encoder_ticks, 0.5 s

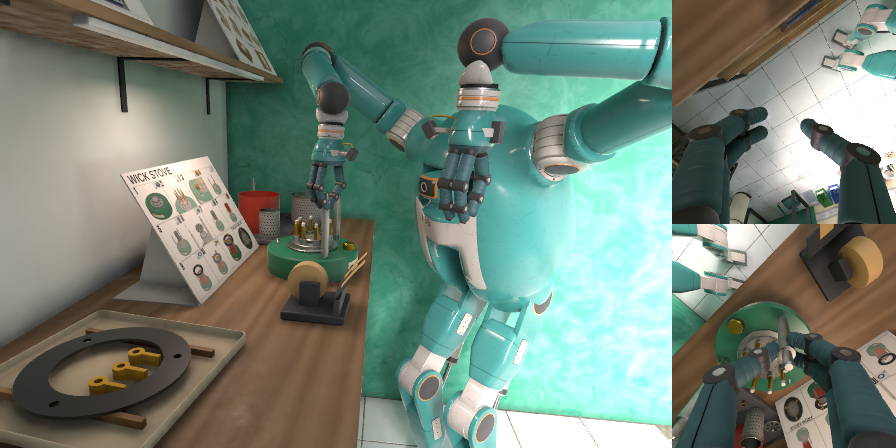R joints 145 62 -113 121 116 -64 60, 405 -113 193, 4 2 -100, 97 24 5, 5, tips 0 -12 144, 12 10 146, -12 10 146. L joints 127 93 -87 119 -66 92 -112, 402 287 257, 1 0 -100, -96 -27 -1, 35, tips 0 27 145, 12 -25 146, -12 -25 147. Torso joints 433. Base. Camera 919 722 386, -53 -81 -24, -84 54 4
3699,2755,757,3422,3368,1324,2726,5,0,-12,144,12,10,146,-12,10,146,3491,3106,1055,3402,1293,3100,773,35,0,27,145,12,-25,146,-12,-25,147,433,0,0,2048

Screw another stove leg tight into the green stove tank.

3750,2706,694,3407,3403,1346,3412,0,0,9,133,12,-7,138,-12,-5,140,3492,3106,1056,3402,1294,3101,774,35,0,26,145,12,-25,146,-12,-26,147,433,0,0,2048
